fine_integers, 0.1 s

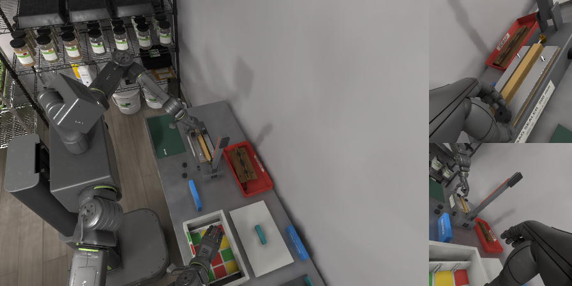R 364 -339 1042, 31 33 -89, 61 65 45, 81, tips 13 -11 103, 18 89 104, 3 89 105, -11 90 102, -24 88 86. L 485 211 934, -2 1 -100, -93 36 2, 30, tips 13 -18 104, 20 -62 105, 6 -61 105, -8 -34 55, -18 -33 48. Base. Camera 232 -575 1978, 26 54 -80, 93 -35 7
36449,-33923,104198,10610,27021,6410,8060,1299,-1065,10316,1820,8936,10408,312,8922,10540,-1084,9025,10213,-2356,8764,8588,48507,21087,93385,17760,-25779,-217,3045,1313,-1801,10407,1972,-6159,10481,565,-6054,10465,-833,-3368,5500,-1795,-3315,4838,0,0,0

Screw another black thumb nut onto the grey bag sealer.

36492,-33948,104176,10616,27016,6422,8060,1310,-1030,10357,1815,8942,10405,317,8942,10537,-1079,9045,10207,-2347,8784,8598,48757,20996,93424,25122,-18885,-101,3126,1250,-1820,10407,1971,-6165,10479,481,-6168,10558,-833,-3369,5443,-1775,-3315,4880,2,7,0
